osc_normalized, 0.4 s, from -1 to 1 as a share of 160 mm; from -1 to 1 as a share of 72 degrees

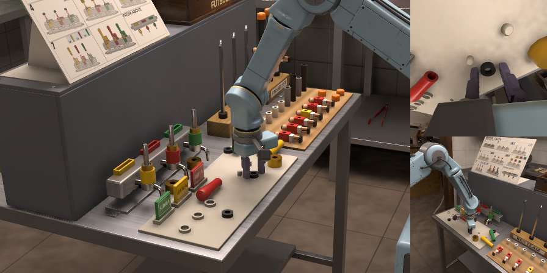R 589 -78 22, 0 0 -100, -50 -86 0, 34. Base. Camera 8 1260 741, 42 -82 -39, -89 -44 -4

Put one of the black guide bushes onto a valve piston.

[-0.009, -0.015, -0.001, -0.004, 0.006, 0.000, 0.45, 0.000, 0.000, 0.000]
